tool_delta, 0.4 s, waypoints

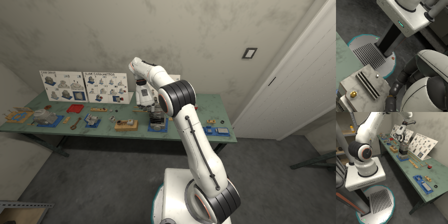R -123 599 542, -3 99 16, 29 16 -94, 0, tips 27 53 154, 26 78 156, 9 64 90, -15 61 80, -31 60 73. Base. Head 3 49. Camera 1634, 0 76 65, 100 0 0

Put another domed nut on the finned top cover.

R500498500505504531501t501509496i502490495m500500500r500500500l501500500 B500500500
